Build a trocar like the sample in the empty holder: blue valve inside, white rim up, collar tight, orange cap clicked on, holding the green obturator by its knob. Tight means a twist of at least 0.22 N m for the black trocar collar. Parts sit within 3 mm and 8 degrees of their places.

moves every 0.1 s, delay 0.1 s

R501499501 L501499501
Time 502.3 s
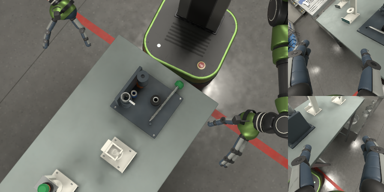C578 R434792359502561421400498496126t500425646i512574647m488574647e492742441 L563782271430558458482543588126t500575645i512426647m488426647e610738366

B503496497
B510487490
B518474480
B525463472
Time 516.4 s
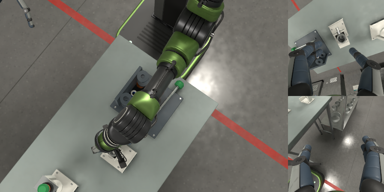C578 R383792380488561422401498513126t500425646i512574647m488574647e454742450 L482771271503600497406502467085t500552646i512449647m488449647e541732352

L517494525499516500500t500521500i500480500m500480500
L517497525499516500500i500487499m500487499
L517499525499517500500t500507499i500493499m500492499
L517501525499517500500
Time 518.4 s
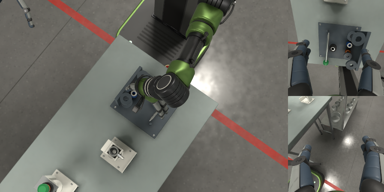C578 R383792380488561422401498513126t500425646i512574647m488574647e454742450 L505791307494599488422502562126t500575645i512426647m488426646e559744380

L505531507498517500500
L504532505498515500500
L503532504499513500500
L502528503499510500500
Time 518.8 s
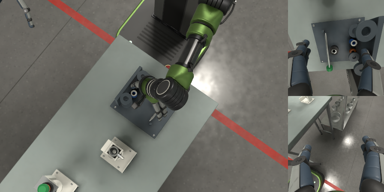C578 R383792380488561422401498513126t500425646i512574647m488574647e454742450 L507802309492599488435504576126t500575645i512426647m488426646e560744381

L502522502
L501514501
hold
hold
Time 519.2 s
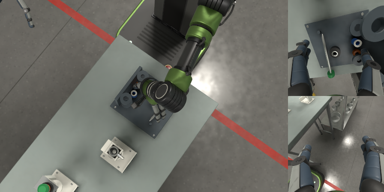C578 R383792380488561422401498513126t500425646i512574647m488574647e454742450 L507808309491599488439504579126t500575645i512426647m488426646e559744380

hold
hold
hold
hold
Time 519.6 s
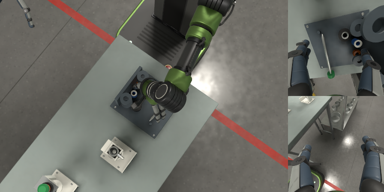C578 R383792380488561422401498513126t500425646i512574647m488574647e454742450 L507808309491599488439504579126t500575645i512426647m488426646e559744380

L502504502
L502509504
L502514504
L502515503
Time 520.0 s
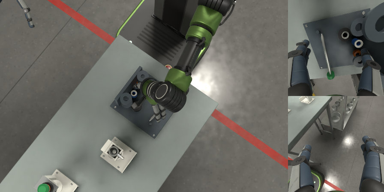C578 R383792380488561422401498513126t500425646i512574647m488574647e454742450 L507811310491599488439504579126t500575645i512426647m488426646e559744380

L501516502
L501516501
L501517501499501500500
L501515501
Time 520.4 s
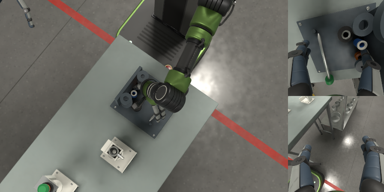C578 R383792380488561422401498513126t500425646i512574647m488574647e454742450 L507817310491599488439504579126t500575645i512426647m488426646e559744380

L499510501498500503500
L498504500497499505500
L499501500497499505500
L500500500497499503500
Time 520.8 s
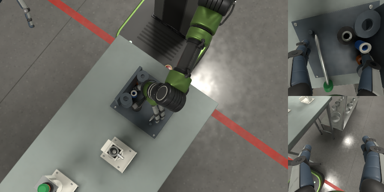C578 R383792380488561422401498513126t500425646i512574647m488574647e454742450 L506820310487598484438504578126t500575646i512426647m488426646e560744381

L500499499496499502500
L500497498494499501500
L500497498494499501500
hold
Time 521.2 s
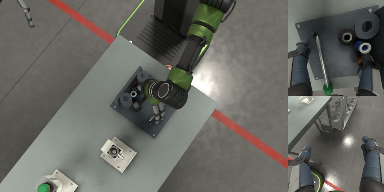C578 R383792380488561422401498513126t500425646i512574647m488574647e454742450 L506819309486597479437508578126t500575646i512426647m488426646e561745384

L500500501499500501500
L500500501501500502500
L499499499500500499500
L499497497498500497500
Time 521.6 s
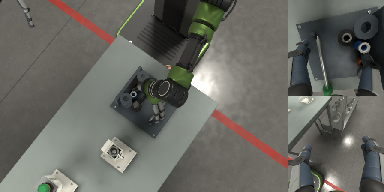C578 R383792380488561422401498513126t500425646i512574647m488574647e454742450 L506819309485597479437507577126t500575646i512426647m488426646e561745384

L499497498497500496500
hold
L501499501
hold
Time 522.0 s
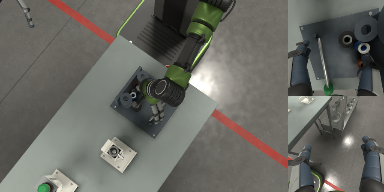C578 R383792380488561422401498513126t500425646i512574647m488574647e454742450 L505819308489596476437512577126t500575646i512426647m488426646e561745384

hold
L501500501501500502500
L500501501501500503500
L500501501501500504500
L500501501500500503500
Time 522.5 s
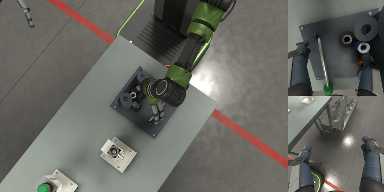C578 R383792380488561422401498513126t500425646i512574647m488574647e454742450 L505819309487596477437510577126t500575646i512426647m488426646e561745384

L500501501499500503500
L501500500498500503500
L502500499
L503500497500500502500
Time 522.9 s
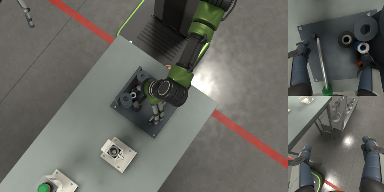C578 R383792380488561422401498513126t500425646i512574647m488574647e454742450 L505819308483595476437508577126t500575646i512426647m488426646e562745385

L504500497
L505500496
hold
hold
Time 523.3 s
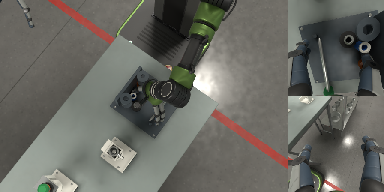C578 R383792380488561422401498513126t500425646i512574647m488574647e454742450 L506820307482595476437507577126t500575646i512426647m488426646e561745384

hold
hold
L499498502500500496500
L498496503501500493500
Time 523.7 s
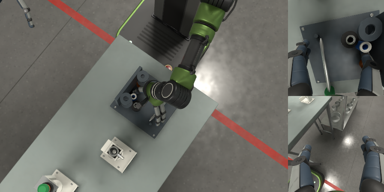C578 R383792380488561422401498513126t500425646i512574647m488574647e454742450 L507820307483596476437508577126t500575646i512426647m488426646e561745384

L495495503501500491500
L493495502500500490500
L493495501499500489500
L493494499498500490500
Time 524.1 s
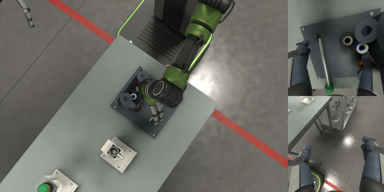C578 R383792380488561422401498513126t500425646i512574647m488574647e454742450 L505818308495597477438515577126t500575646i512426647m488426646e559744382

L495494499497499491500
L497494500496499493500
L500495500495499495500
L502496499496500497500
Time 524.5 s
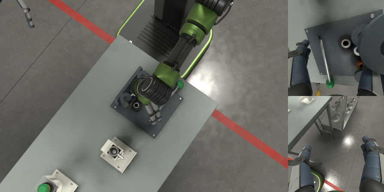C578 R383792380488561422401498513126t500425646i512574647m488574647e454742450 L503816307505596472440525576126t500575646i512426647m488426646e558744381

L505498498497500499500
L506499498498500500500
L505500499499500501500
L503500500499500501500
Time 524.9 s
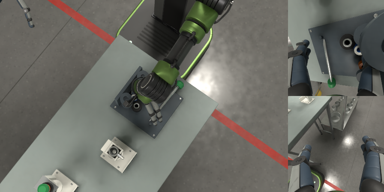C578 R383792380488561422401498513126t500425646i512574647m488574647e454742450 L505816307505595470440527575126t500575645i512426647m488426646e559744382

L502499500
hold
L501499500
hold
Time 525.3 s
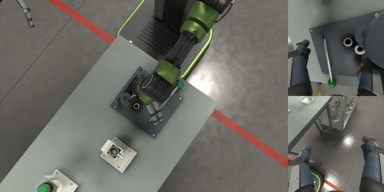C578 R383792380488561422401498513126t500425646i512574647m488574647e454742450 L505816306505595469440527575126t500575645i512426647m488426646e559744383

hold
L500500501501500500500
L499501502502500500500
L498501502502500501500
L496501501501500502500
L495500499499500502500
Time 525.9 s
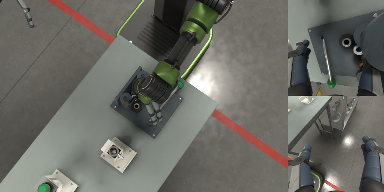C578 R383792380488561422401498513126t500425646i512574647m488574647e454742450 L504816307503596471439525575126t500575645i512426647m488426646e558744382

L495499498497500502500
L496499498497500502500
L497498498496500502500
L500496498494500499500
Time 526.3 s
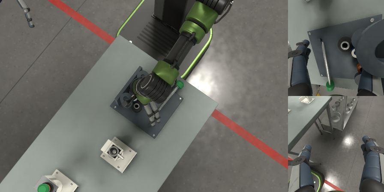C578 R383792380488561422401498513126t500425646i512574647m488574647e454742450 L502816306502595468439526575126t500575646i512426647m488426646e559744382

L502495497493499496500
L504495497494499495500
L506496495496499496500
L507497494
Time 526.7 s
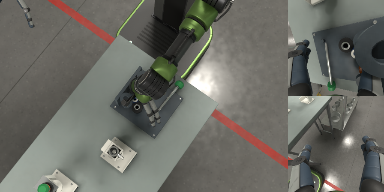C578 R383792380488561422401498513126t500425646i512574647m488574647e454742450 L503814304506592461440535572126t500575645i512426647m488426646e559744384

L508499493499500499500
L508499492499500499500
L509499492
L509499492
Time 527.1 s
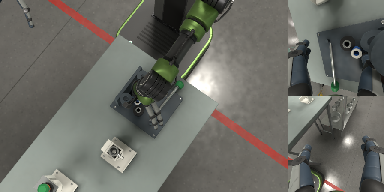C578 R383792380488561422401498513126t500425646i512574647m488574647e454742450 L506814301508591460440536571126t500575645i512426647m488426646e559744383

L508499493
L507499494499500500500
L506499495
L505499496
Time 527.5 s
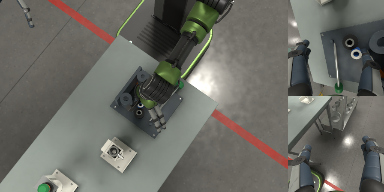C578 R383792380488561422401498513126t500425646i512574647m488574647e454742450 L508814299508591460440537571126t500575645i512426647m488426646e559744382

hold
L501498500
L500495502
L499489503
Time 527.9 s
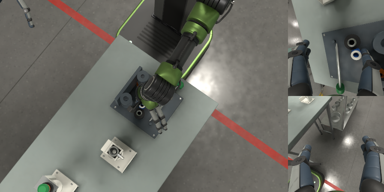C578 R383792380488561422401498513126t500425646i512574647m488574647e454742450 L508813299508591459440537571126t500575645i512426647m488426646e559744382

L500482502
L500476501
L501473500
L501473500
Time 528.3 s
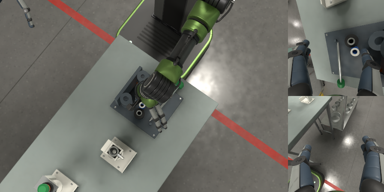C578 R383792380488561422401498513126t500425646i512574647m488574647e454742450 L508806299508591459440537571126t500575645i512426647m488426646e559744383

L501474500
L501470501
L501465501
L501460501500499500500
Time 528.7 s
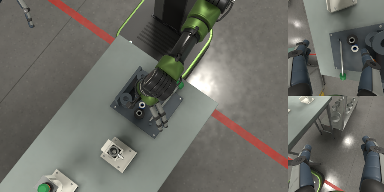C578 R383792380488561422401498513126t500425646i512574647m488574647e454742450 L508794299508591459440537571126t500575645i512426647m488426646e559744383

L501457500500497500500
L500454500501494501500
L500454500502490502500t500496500i500504500m500505500
L500457500503486503500t500488500i500512500m500513500
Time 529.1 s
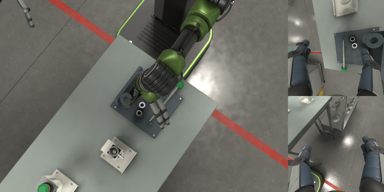C578 R383792380488561422401498513126t500425646i512574647m488574647e454742450 L508780299509591461435536568126t500574646i512427647m488427647e558744381

L501462501503484504500t500488500m500512500
L501464500503484504500t500489500i500510500m500511500
L501466501503484504500t500489500i500510500m500511500
L500466501503483504500t500489500i500511500m500512500
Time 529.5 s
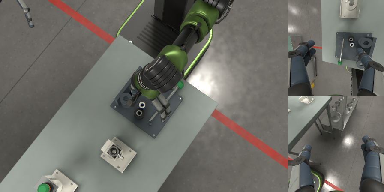C578 R383792380488561422401498513126t500425646i512574647m488574647e454742450 L508767299512593466422530555100t500560646i512441647m488442647e556743377

L499467501503483504500t500489500i500510500m500511500
L499468502503483504500t500489500i500510500m500511500
L499469502503484504500t500489500i500511500m500512500
L497474505503484505500t500489500i500511500m500512500
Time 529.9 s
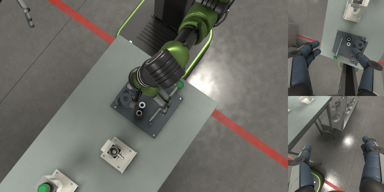C578 R383792380488561422401498513126t500425646i512574647m488574647e454742450 L507756300514595472411524538073t500546646i512454647m488456647e554742373

L495482508503484505500t500489500i500511500m500512500
L494499509503483504500t500488500i500512500m500510500
L494514508503484504500t500495500i500506500m500505500
L497516505502489503500t500495500i500506500m500504500
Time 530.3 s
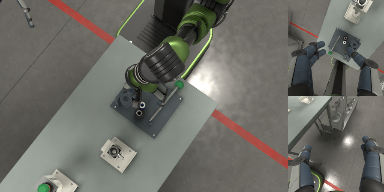C578 R383792380488561422401498513126t500425646i512574647m488574647e454742450 L505755302513597479403517518048t500533646i512467647m488468647e553742373

L499509503t500497499i500503499
Lt500491498i500506499m500507499
Lt500499500i500502500m500501500
hold
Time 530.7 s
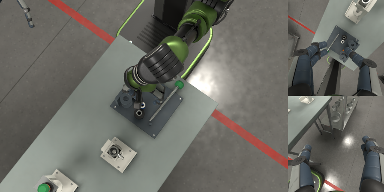C578 R383792380488561422401498513126t500425646i512574647m488574647e454742450 L504756303513597480403516516039t500528645i512471647m488472647e554743375

L501501501500499500500t500500501i500502500m500501500
L499510502501494501500t500496499m500503499
L498521504502489503500t500496500i500504500m500503500
L497528505503485504500t500496499i500503499m500503499
L498531505503484504500t500489497i500509498m500508498
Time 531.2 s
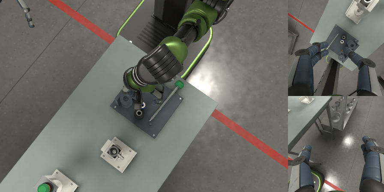C578 R383792380488561422401498513126t500425646i512574647m488574647e454742450 L503762304513598483401514506034t500526645i512474647m488474646e556743378

L498531504502484504500t500498500i500502500m500502500
L498531504502484505500t500493498i500506499m500506499
L498531504502483505500t500505502i500498501m500498502
L498532504503483505500m500498501
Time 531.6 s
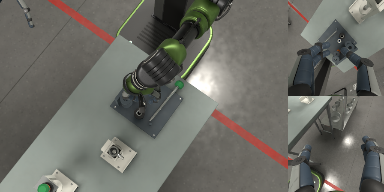C578 R383792380488561422401498513126t500425646i512574647m488574647e454742450 L502773305510599489401509486023t500520644i512479646m488479646e559744382

L499532504503484505500
L499532503502484505500
L500531503502484504500
L499531503502483504500
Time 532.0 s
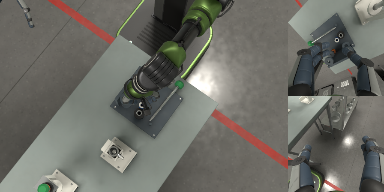C578 R383792380488561422401498513126t500425646i512574647m488574647e454742450 L502784306507600494405505469031t500525646i512477646m488477646e561745386

L500533503503483504500
L500536502503484505500
L500536501502485504500
L500534501502487504500
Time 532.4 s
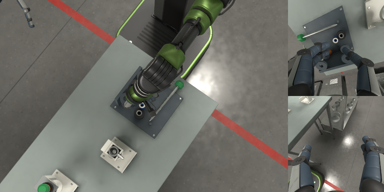C578 R383792380488561422401498513126t500425646i512574647m488574647e454742450 L501797307502600499414502449031t500525646i512476646m488476647e563745388

L501530502501491503500
L501524501500495502500
L501515501
hold
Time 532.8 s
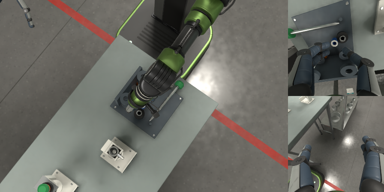C578 R383792380488561422401498513126t500425646i512574647m488574647e454742450 L501806307500600500419500442031t500525646i512476646m488476647e563745389

hold
L501500501500500500500
hold
hold
L501502501501503500500
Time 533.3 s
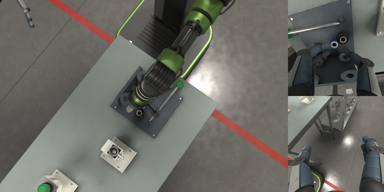C578 R383792380488561422401498513126t500425646i512574647m488574647e454742450 L501807307500600500419500442031t500525646i512476646m488476647e563745389

L501505501501506501500
L502509502502509501500
L502513502502509501500t500499500
L502516502501507501500t500496499i500502500m500503500
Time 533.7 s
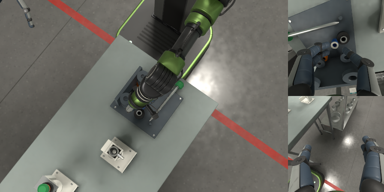C578 R383792380488561422401498513126t500425646i512574647m488574647e454742450 L501810308500600502414501449031t500525646i512476646m488476647e563745388

L501517501t500496500i500503500
L501513501t500495500i500504500m500505500
Lt500496500i500504500m500505500
L501502500t500495500i500504500m500505500
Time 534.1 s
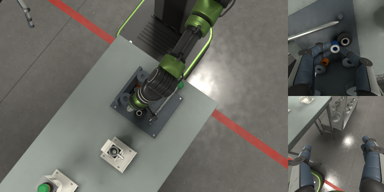C578 R383792380488561422401498513126t500425646i512574647m488574647e454742450 L501815308499600502412500452022t500519645i512480646m488481647e562745388

Lt500496500i500504500m500505500
Li500504500
Lt500498499i500502499m500502499
Lt500494497i500504498m500504498
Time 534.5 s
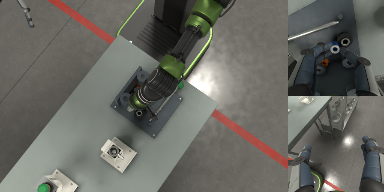C578 R383792380488561422401498513126t500425646i512574647m488574647e454742450 L501815308499600502412500452016t500517645i512483646m488484647e562745388

L501498501t500491496i500506498m500506497
L501489500
L500477499i500507498m500506498
L496464492
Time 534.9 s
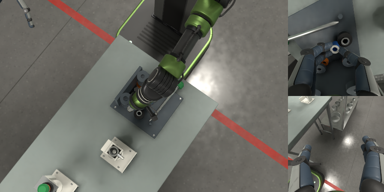C578 R383792380488561422401498513126t500425646i512574647m488574647e454742450 L501810308499600502412500452014t500515644i512483646m488485646e562745388

L492456484t500492497m500506498
L487452474
L484453468m500507498
L481455463
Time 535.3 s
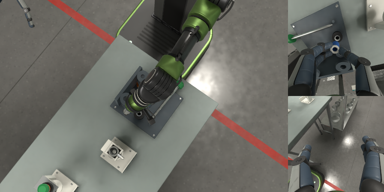C578 R383792380488561422401498513126t500425646i512574647m488574647e454742450 L497796300499600502412500452013t500515644i512483646m488485646e558744381

L480458462i500508497
L479460460
L479462459
L478464457
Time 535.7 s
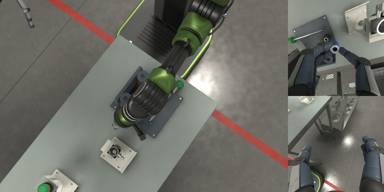C578 R383792379488561422401498513126t500425646i512574647m488574647e454742450 L489782286499600502412500452013t500515644i512484646m488485646e550740366

L478466456
L477471455
L477479457
L482494466
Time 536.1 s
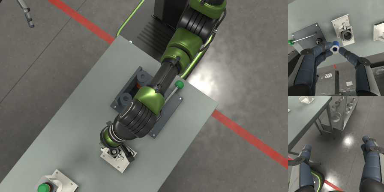C578 R383792380488561422401498513126t500425646i512574647m488574647e454742450 L481772270499600503412501452013t500515644i512484646m488485646e540732350

L489507478
L496511491
hold
hold
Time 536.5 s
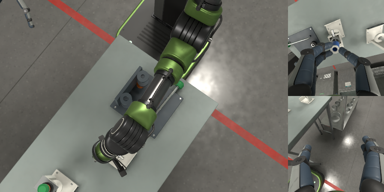C578 R383792379488561422401498513126t500425646i512574647m488574647e454742450 L478775264499600503412500452013t500515644i512484646m488485646e538728345

L501500501
hold
hold
L500500500500500497500
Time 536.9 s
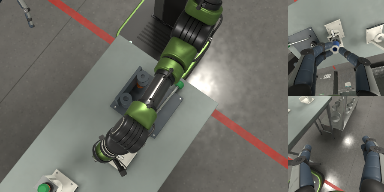C578 R383792380488561422401498513126t500425646i512574647m488574647e454742450 L478775264499600502412500452013t500515644i512484646m488485646e538728346

L499502501500500495500
L499505501500500494500
L500509501
L501513501
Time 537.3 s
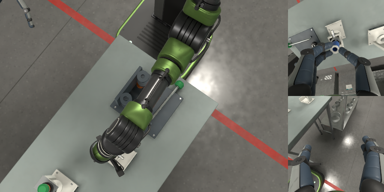C578 R383792380488561422401498513126t500425646i512574647m488574647e454742450 L478777264505600503413505452013t500515644i512484646m488485646e536727345

L501515501
L501516501
L501514501
L501509501
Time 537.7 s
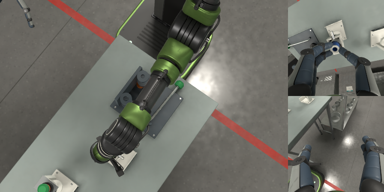C578 R383792380488561422401498513126t500425646i512574647m488574647e454742450 L478782264505600503413506452013t500515644i512484646m488485646e536727345

L501504501
hold
hold
Lt500496499i500504499m500503499
L501500500500499500500t500499500i500500501m500500501
